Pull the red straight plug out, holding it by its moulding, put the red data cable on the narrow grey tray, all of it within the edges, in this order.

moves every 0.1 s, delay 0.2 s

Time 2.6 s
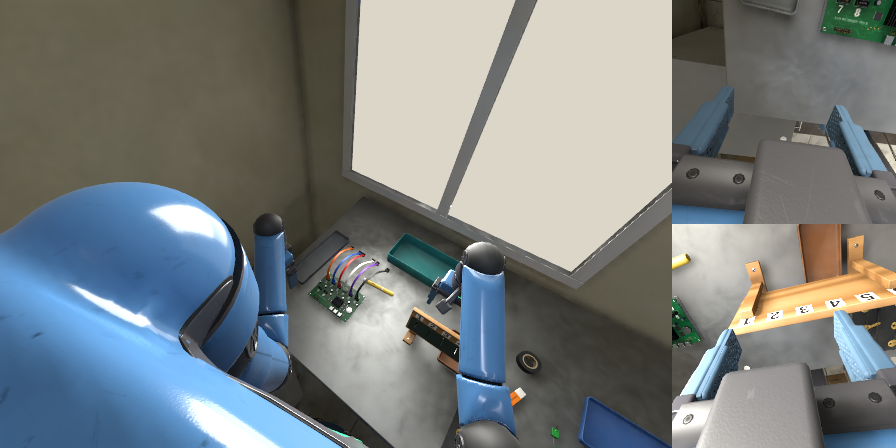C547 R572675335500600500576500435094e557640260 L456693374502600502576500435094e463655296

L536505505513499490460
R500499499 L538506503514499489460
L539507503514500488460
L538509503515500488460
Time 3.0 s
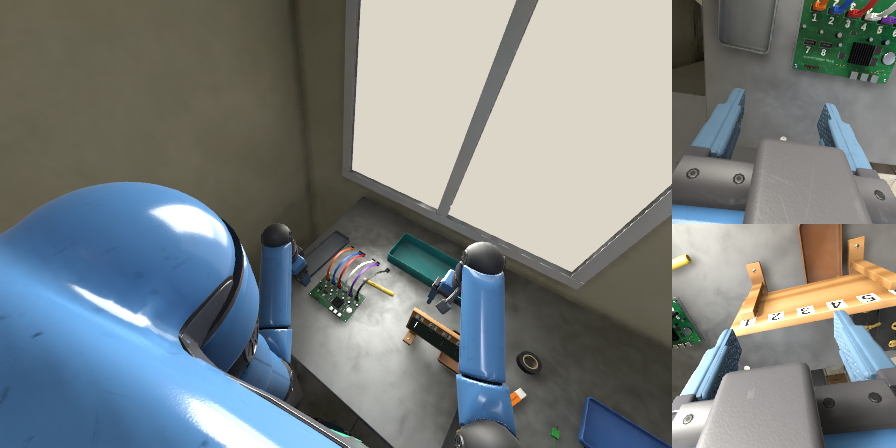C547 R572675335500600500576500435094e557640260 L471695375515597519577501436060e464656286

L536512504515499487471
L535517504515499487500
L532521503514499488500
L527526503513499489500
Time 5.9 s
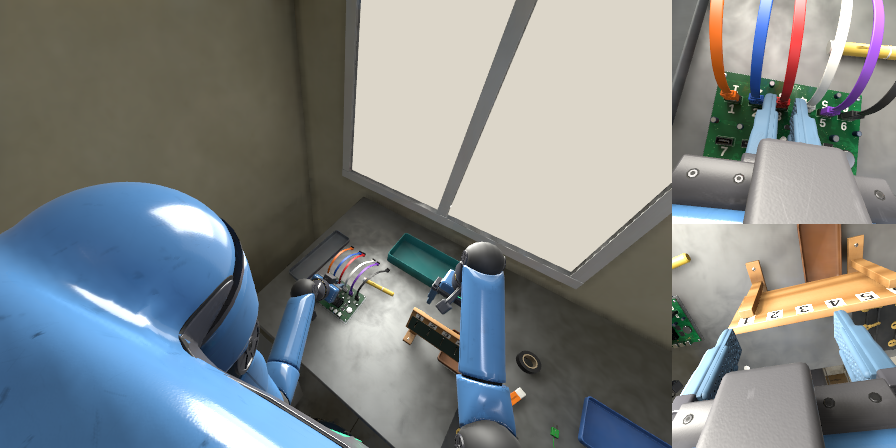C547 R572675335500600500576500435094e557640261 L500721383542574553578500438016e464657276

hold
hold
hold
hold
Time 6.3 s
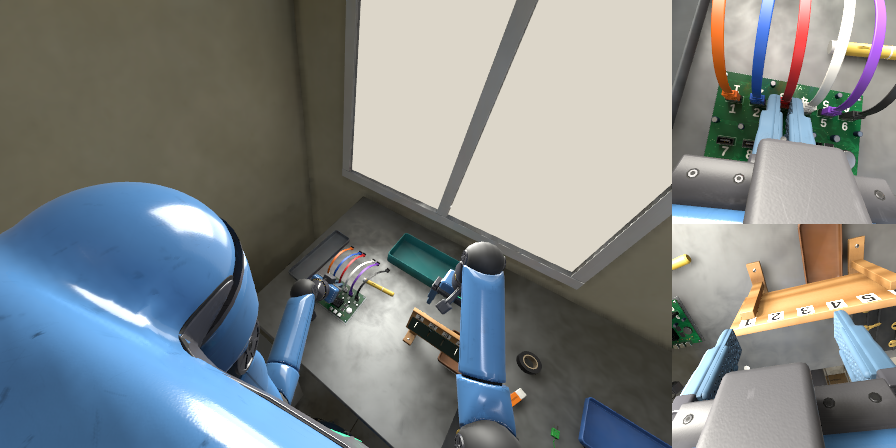C547 R572675335500600500576500435094e557640260 L500721382542574552578500438009e464657274

L501500499500500500510
L501500499500500500507
hold
hold
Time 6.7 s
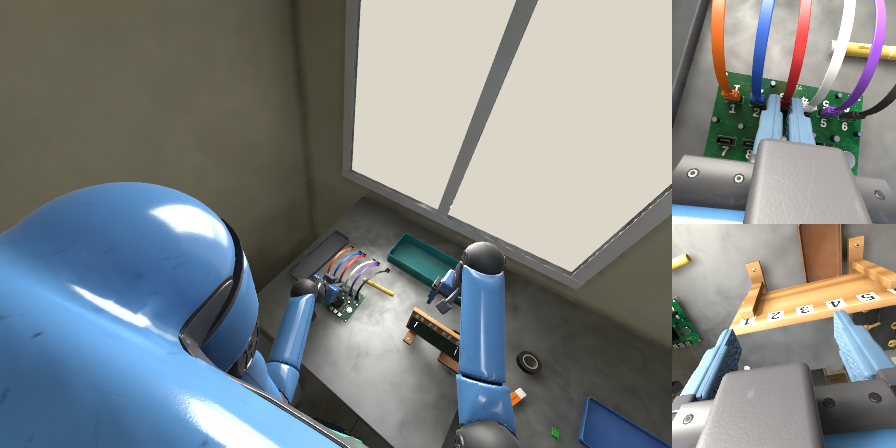C547 R572675335500600500576500435094e557640260 L500721382542574553579500438009e464657274

hold
hold
hold
hold
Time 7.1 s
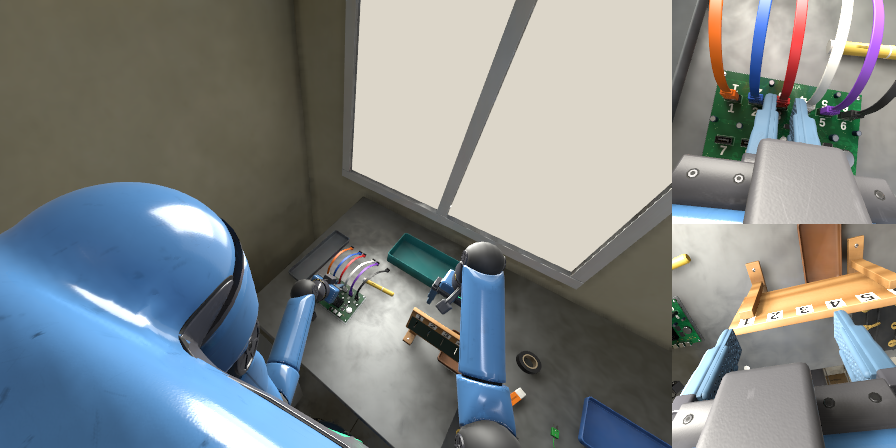C547 R572675335500600500576500435094e557640260 L500721382542574553578500438016e464657274

L500499501
L499499502
L499499502
L500500501
L501501502
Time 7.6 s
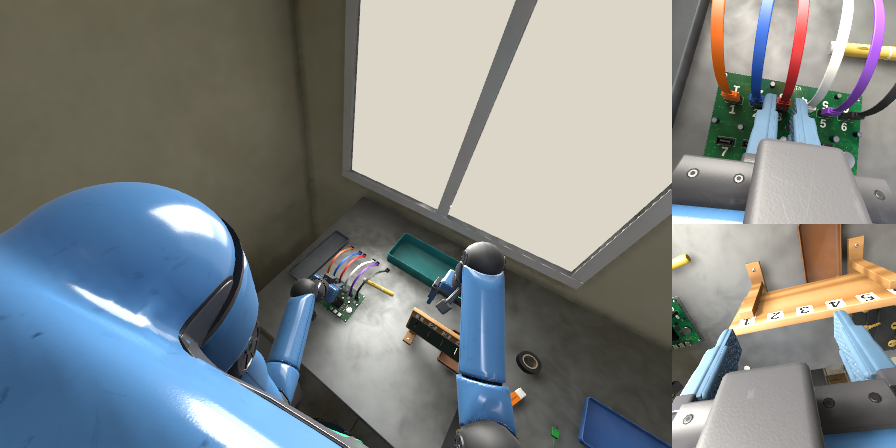C547 R572675335500600500576500435094e557640260 L500721382542574552578500438016e464657275

L501502502
L501502501
L501502501
L501502501
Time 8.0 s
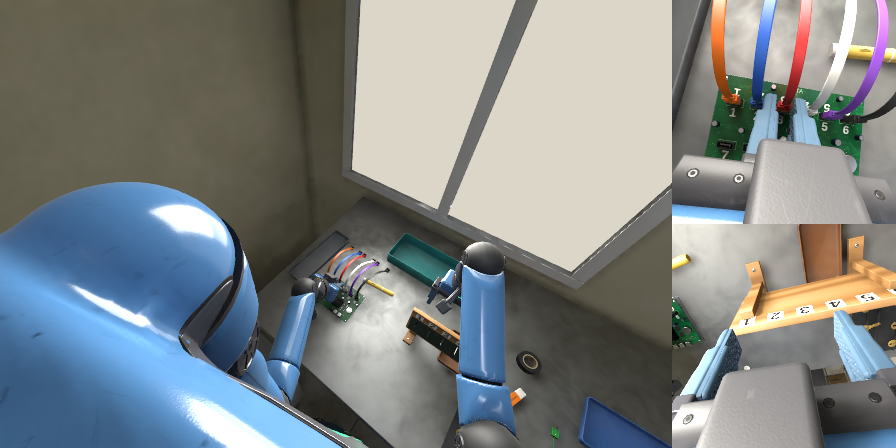C547 R572675335500600500576500435094e557640260 L500722383542574553578500438016e464657276

L501502501
hold
hold
L500500500500500500484
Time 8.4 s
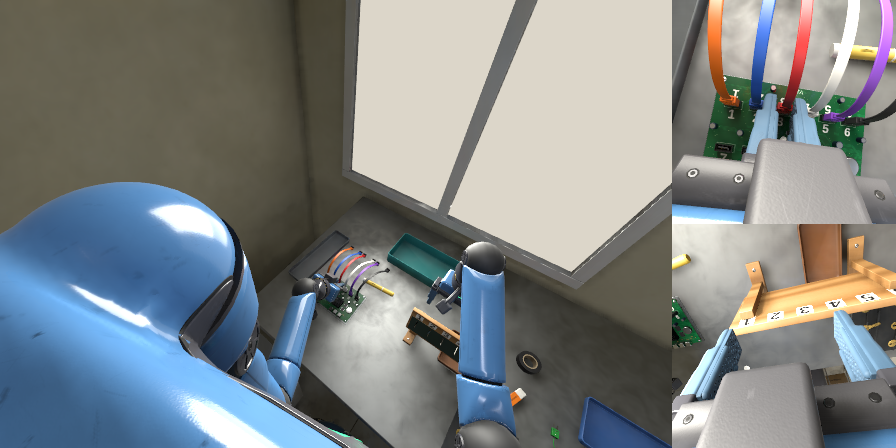C547 R572675335500600500576500435094e557640260 L501723383542574553578500438016e464657277

hold
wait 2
L500499500
hold
hold
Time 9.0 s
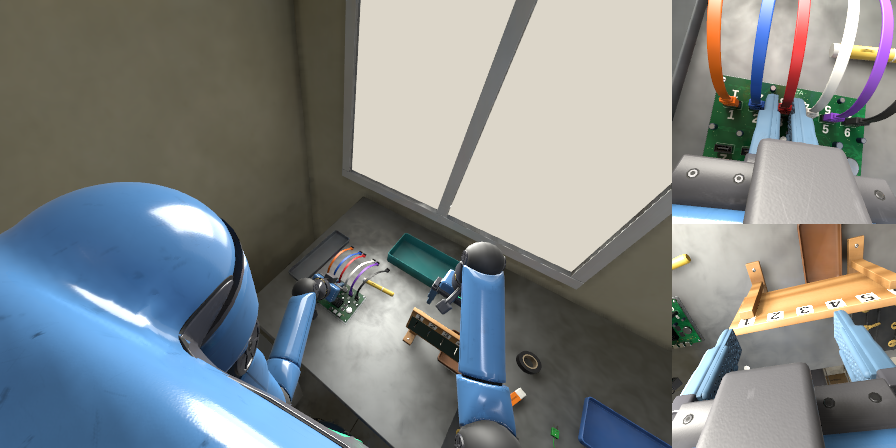C547 R572675335500600500576500435094e557640260 L501723383542574552578500438013e464657277

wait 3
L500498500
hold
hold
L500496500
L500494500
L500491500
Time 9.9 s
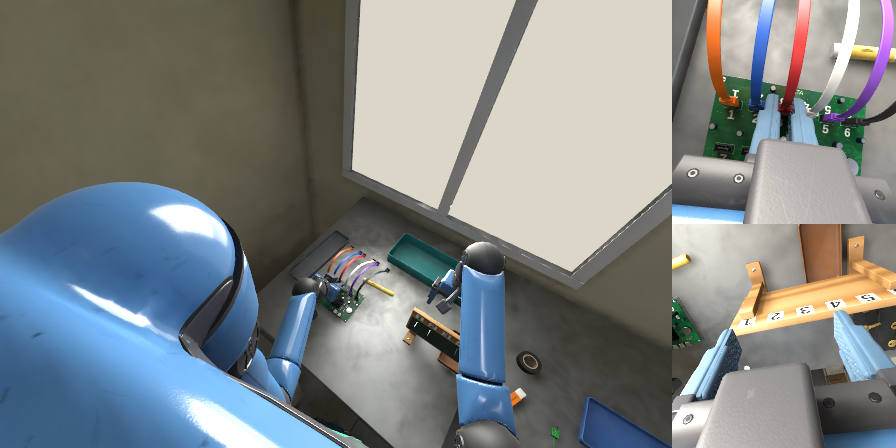C547 R572675335500600500576500435094e557640260 L501723383542575552578500438013e464657276

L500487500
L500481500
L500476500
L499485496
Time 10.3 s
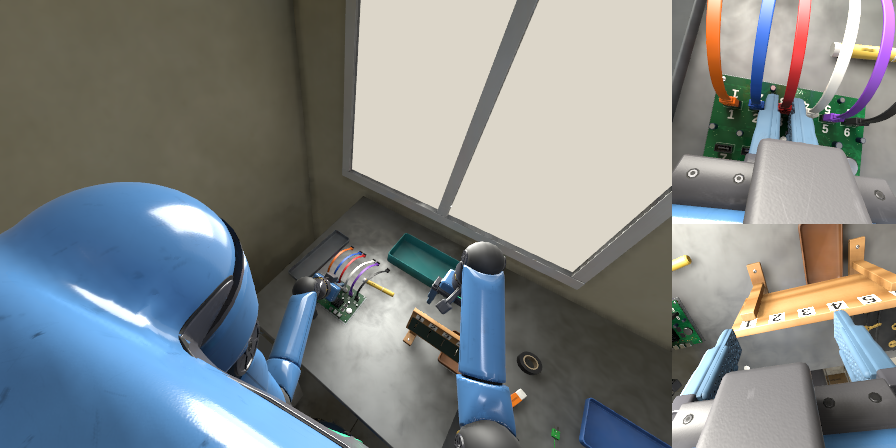C548 R572675334500600500576500435094e557640259 L501720383542575552578499438015e464657275

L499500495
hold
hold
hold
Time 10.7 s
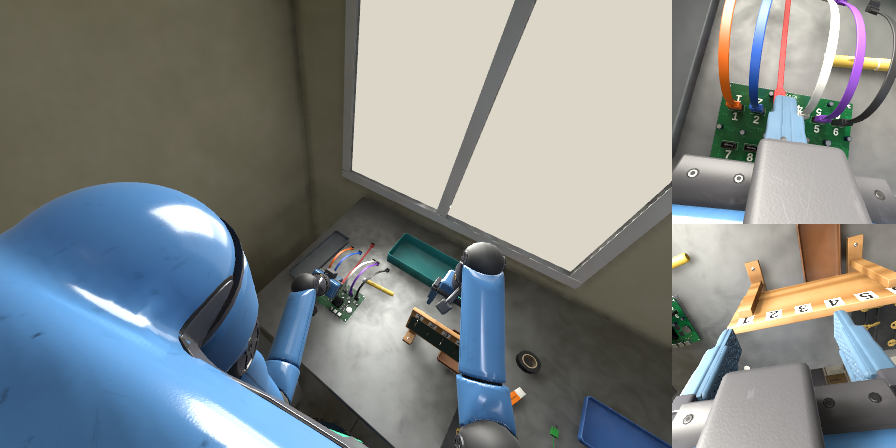C547 R572675335500600500576500435094e557640261 L501716384542574553578500438000e464657276

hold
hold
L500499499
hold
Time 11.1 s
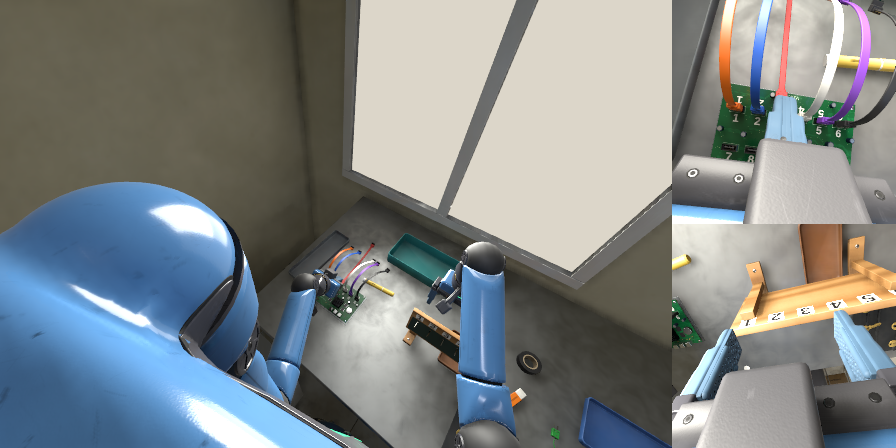C547 R572675335500600500576500435094e557640260 L501717383542574553578500438000e464657275

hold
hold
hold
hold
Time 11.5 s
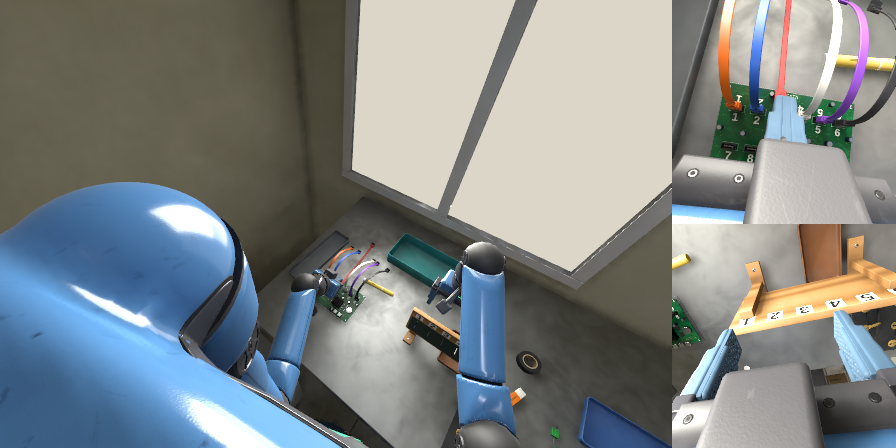C547 R572675335500600500576500435094e557640260 L501717383542574552578500438000e464657275

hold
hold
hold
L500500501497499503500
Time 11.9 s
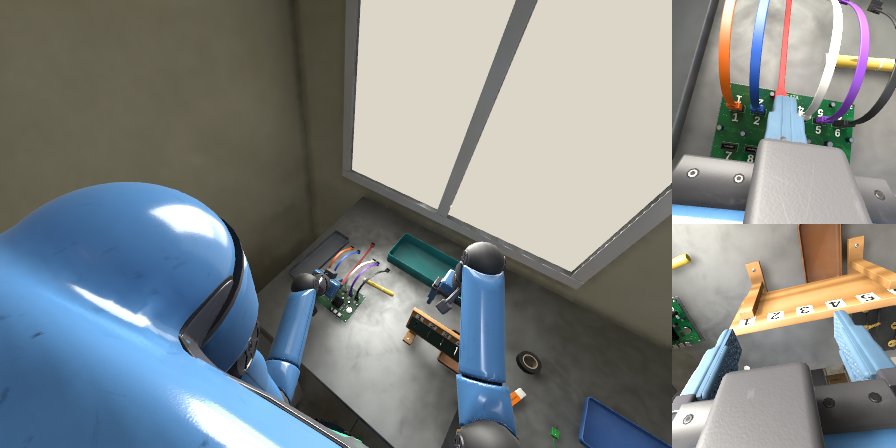C547 R572675335500600500576500435094e557640260 L501717384542574553578500438000e464657275

L501501502493499506500
L503502503489498509500
L503503504487498511510
L504504505486498512508
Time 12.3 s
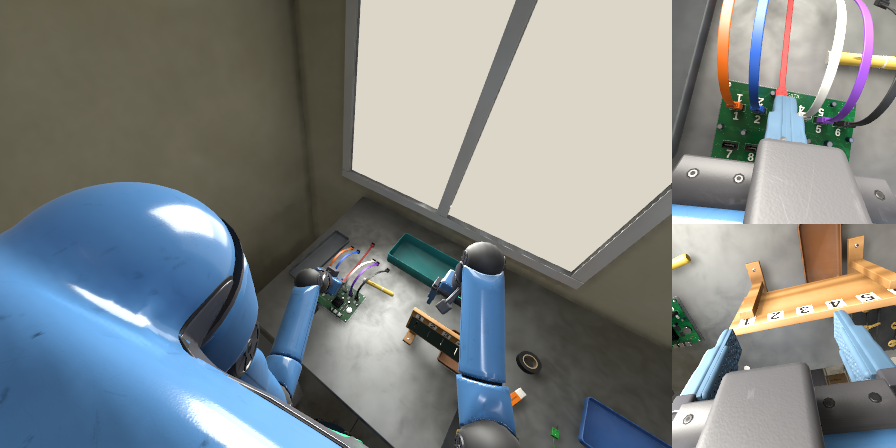C547 R572675335500600500576500435094e557640260 L501717384535582546580500439000e465657280

L504506504485497512512
L503508504486497511500
L502508503487498511512
L501506502489499509500
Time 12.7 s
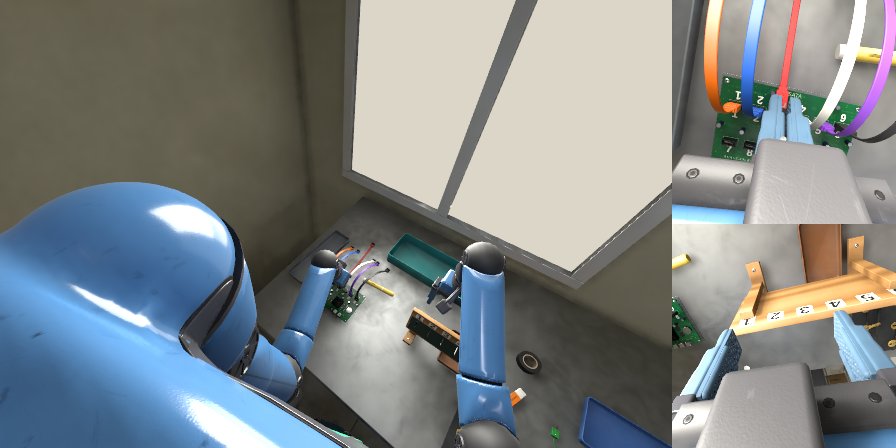C547 R572675335500600500576500435094e557640260 L503720386517594528582502443012e469655294

L501505501491499507500
L501505501494499505500
L500503501497499503500
hold
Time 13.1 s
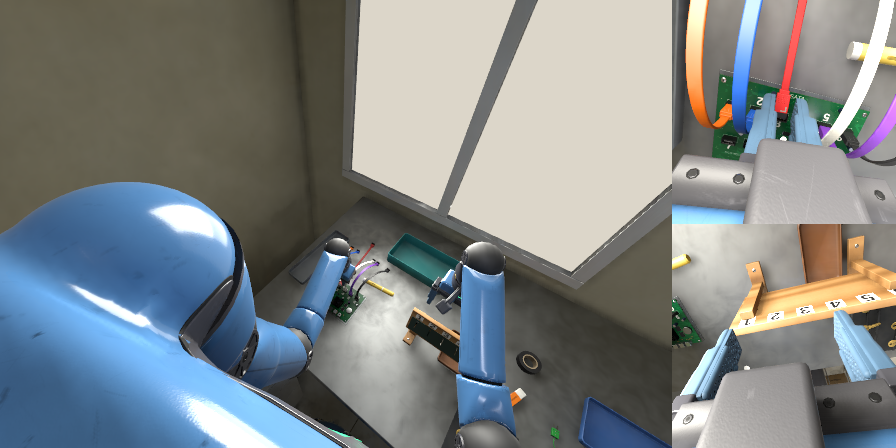C547 R572675335500600500576500435094e557640260 L503723387506599515583503444018e474652304

hold
hold
hold
L500501500
L501502501
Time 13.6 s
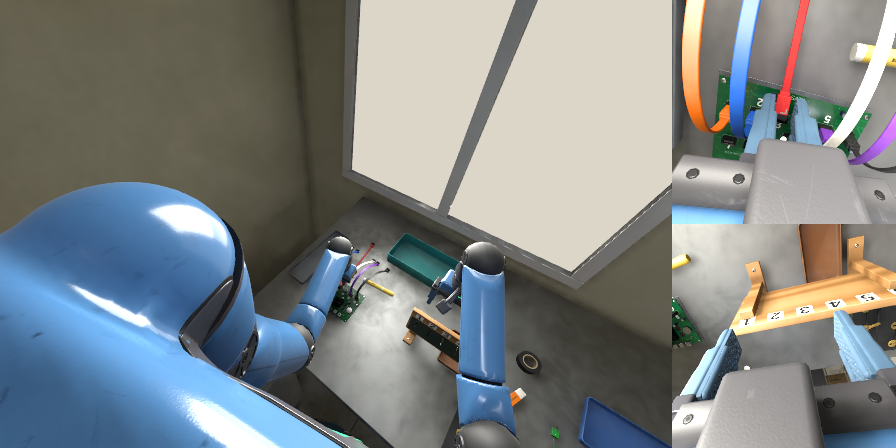C547 R572675335500600500576500435094e557640260 L503723387505599514583504444018e474652305

L501503502
L501504501
L500504500
L500503500
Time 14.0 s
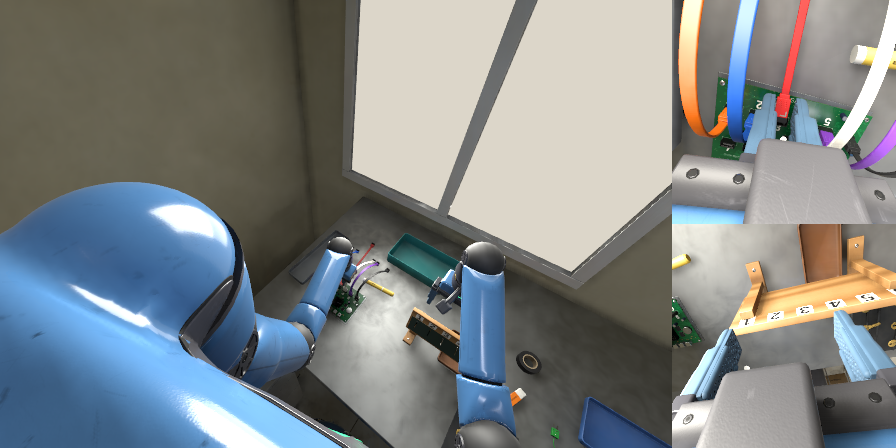C547 R572675335500600500576500435094e557640260 L504724388505599514583504444018e474652305

hold
hold
L500500500500500500495
hold
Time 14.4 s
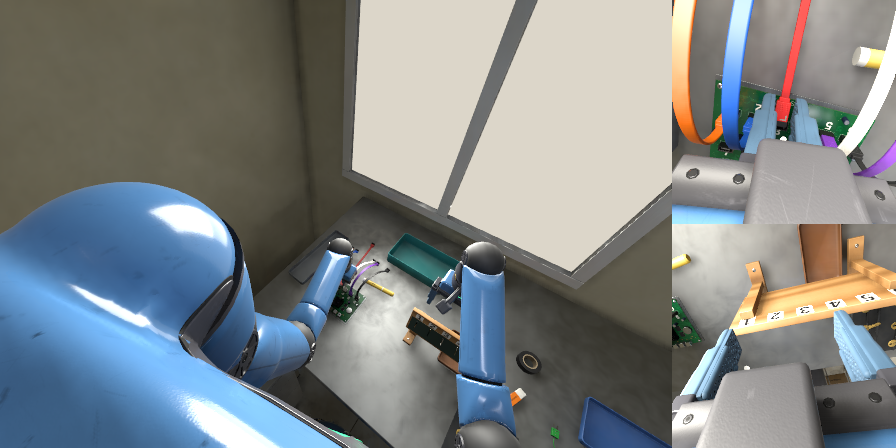C547 R572675335500600500576500435094e557640260 L504726388505599514583504444018e474652306

hold
L500499500
L500499500500500500495
hold
